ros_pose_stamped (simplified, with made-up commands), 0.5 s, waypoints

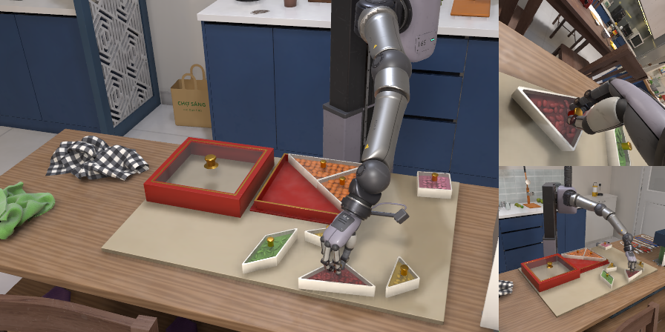R 464 -657 55, 1 -9 -100, 5 -99 9, 6, tips 12 27 105, 20 45 106, 5 47 105, -8 34 49. Base. Camera 1122 -1307 852, -71 48 -51, 59 81 -6
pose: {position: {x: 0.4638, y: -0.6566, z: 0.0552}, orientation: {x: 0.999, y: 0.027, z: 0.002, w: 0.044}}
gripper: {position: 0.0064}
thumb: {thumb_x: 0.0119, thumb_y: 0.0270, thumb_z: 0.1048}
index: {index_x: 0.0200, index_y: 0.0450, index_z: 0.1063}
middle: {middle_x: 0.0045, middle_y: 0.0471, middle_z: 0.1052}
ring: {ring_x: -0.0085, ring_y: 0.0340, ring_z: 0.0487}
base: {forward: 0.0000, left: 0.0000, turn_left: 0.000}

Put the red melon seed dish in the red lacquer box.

pose: {position: {x: 0.4226, y: -0.6455, z: 0.1125}, orientation: {x: 0.985, y: 0.168, z: 0.008, w: 0.042}}
gripper: {position: 0.0000}
thumb: {thumb_x: 0.0134, thumb_y: 0.0393, thumb_z: 0.1008}
index: {index_x: 0.0183, index_y: 0.0381, index_z: 0.1039}
middle: {middle_x: 0.0045, middle_y: 0.0424, middle_z: 0.1031}
ring: {ring_x: -0.0085, ring_y: 0.0358, ring_z: 0.0466}
base: {forward: 0.0000, left: -0.0001, turn_left: 0.000}
